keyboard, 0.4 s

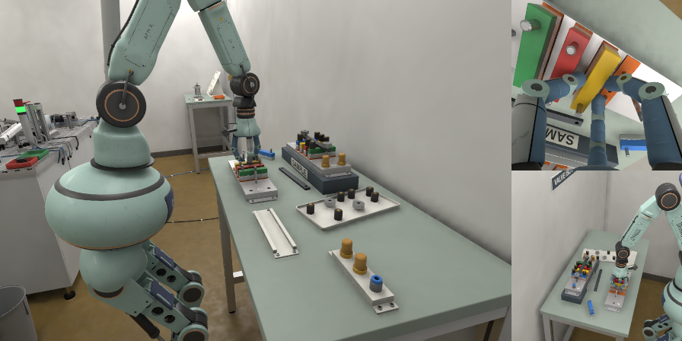R -42 330 971, -2 100 -2, -24 2 97, 23, tips 0 -23 147, 14 11 145, -15 11 144. Base. Camera 390, -2 35 94, 100 4 0

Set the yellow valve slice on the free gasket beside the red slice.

> r11 index 0 1 0 middle 0 1 0
